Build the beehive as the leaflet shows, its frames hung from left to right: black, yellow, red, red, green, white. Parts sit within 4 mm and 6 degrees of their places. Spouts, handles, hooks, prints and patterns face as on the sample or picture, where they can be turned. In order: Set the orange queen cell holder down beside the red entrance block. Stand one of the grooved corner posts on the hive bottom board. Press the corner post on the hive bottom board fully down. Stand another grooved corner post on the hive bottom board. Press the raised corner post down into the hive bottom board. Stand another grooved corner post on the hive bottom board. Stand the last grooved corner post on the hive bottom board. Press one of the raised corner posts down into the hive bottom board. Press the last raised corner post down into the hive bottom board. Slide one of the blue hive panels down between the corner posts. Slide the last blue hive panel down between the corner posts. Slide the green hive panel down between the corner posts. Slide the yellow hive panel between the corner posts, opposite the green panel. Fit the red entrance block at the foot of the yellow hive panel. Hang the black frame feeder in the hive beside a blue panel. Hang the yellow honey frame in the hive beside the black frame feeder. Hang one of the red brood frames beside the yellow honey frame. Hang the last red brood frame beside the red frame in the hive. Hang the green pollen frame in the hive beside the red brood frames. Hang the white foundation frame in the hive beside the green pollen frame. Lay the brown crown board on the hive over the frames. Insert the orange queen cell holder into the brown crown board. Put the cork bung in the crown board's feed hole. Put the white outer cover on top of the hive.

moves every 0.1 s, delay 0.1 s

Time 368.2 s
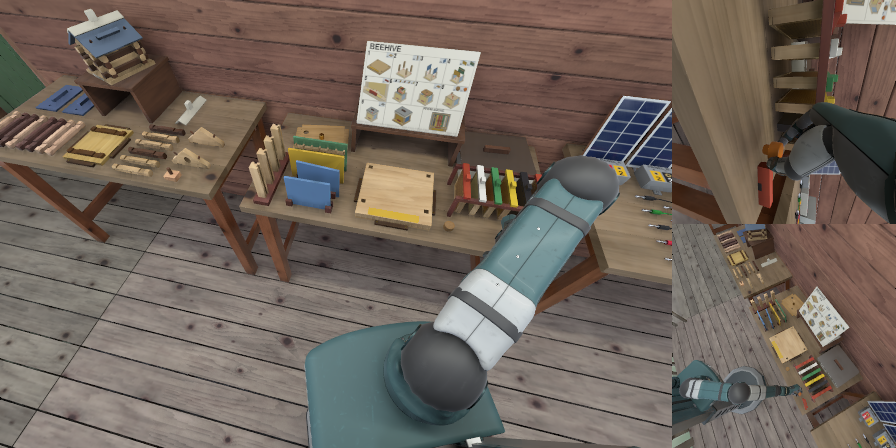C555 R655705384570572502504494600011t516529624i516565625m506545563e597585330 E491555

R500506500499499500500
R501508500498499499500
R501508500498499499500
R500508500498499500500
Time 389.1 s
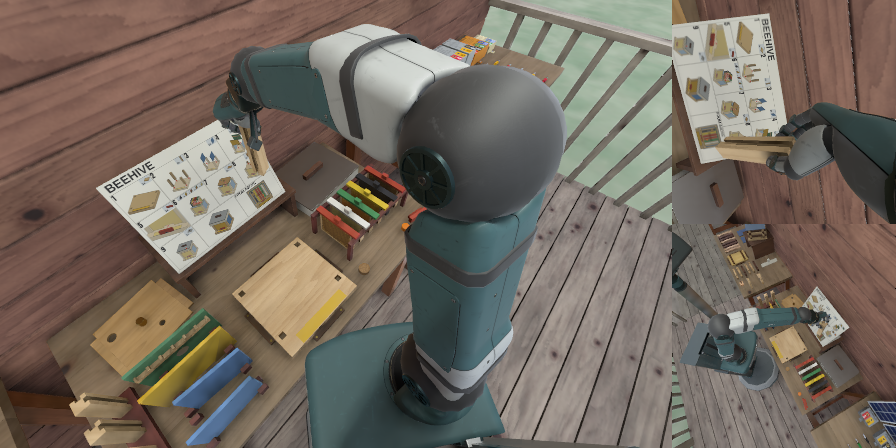C555 R455603389516586548405500532024t518530624i524569625m505568624e527532290 E491555

B451501476
R501499499 B443501472
B437502470
B433502469
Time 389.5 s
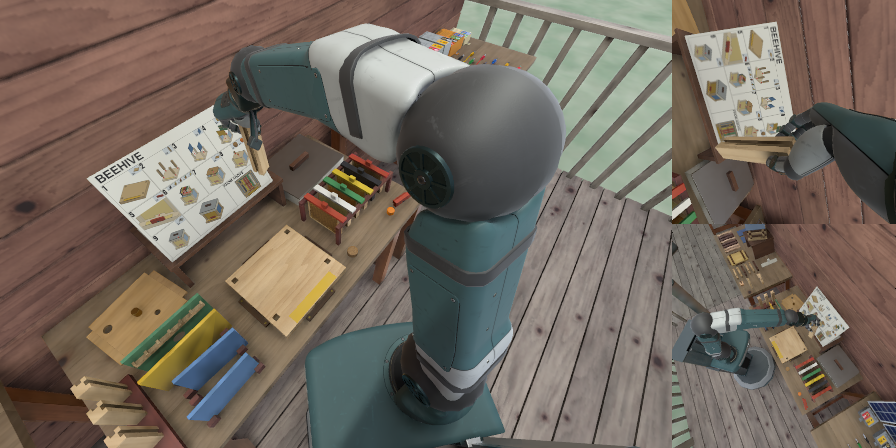C555 R455603390516586548405500532024t518530624i524569625m505568624e526532291 E491555

B432502468
B433502470
B437502471
B443501474
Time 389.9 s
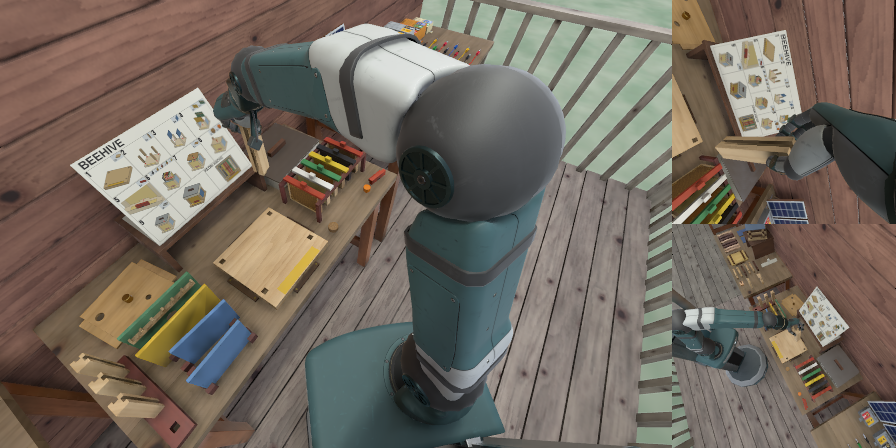C555 R455603390516586548405500532024t518530624i524569625m505568624e526532291 E491555

B450501478
B460501482
R499500501 B471501487
B484500493
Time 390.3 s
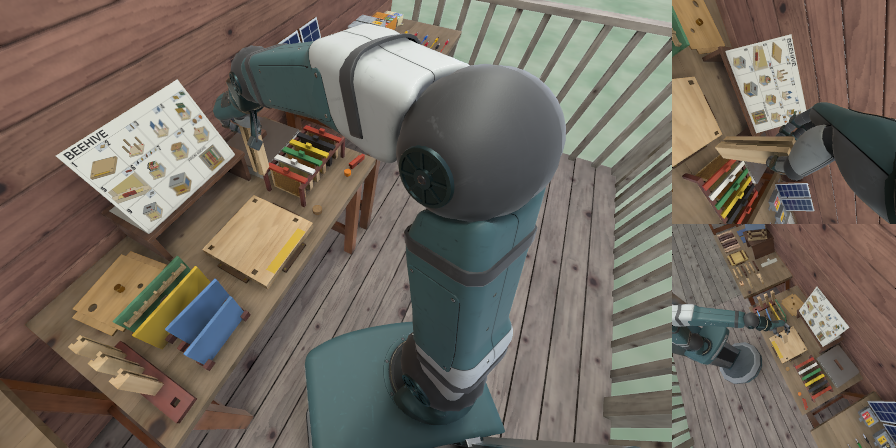C554 R455603390516586548405500532024t518530624i524569625m505568624e526532292 E491555

hold
R500501502
hold
hold
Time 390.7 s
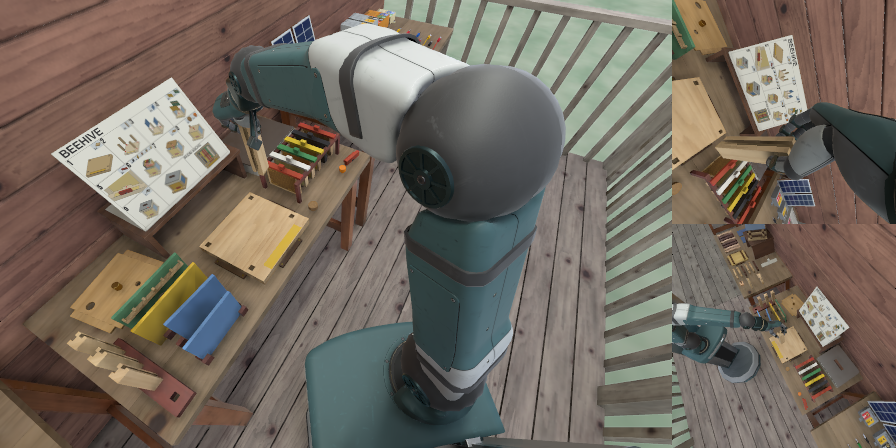C555 R455603390516586548405500532024t518530624i524569625m505568624e526532291 E491555

hold
hold
hold
R502511502
